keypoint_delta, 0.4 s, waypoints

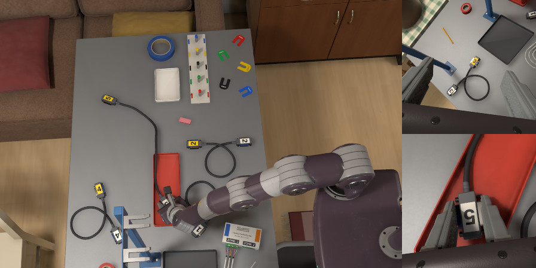R -165 1757 511, -35 79 50, 81 -2 59, 34. L 48 1375 34, -61 73 31, 75 40 53, 94. Base. Camera 1781, -2 91 41, 100 2 0

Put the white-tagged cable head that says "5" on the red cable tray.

R500500501485501488514500509 L500500500 B500500500
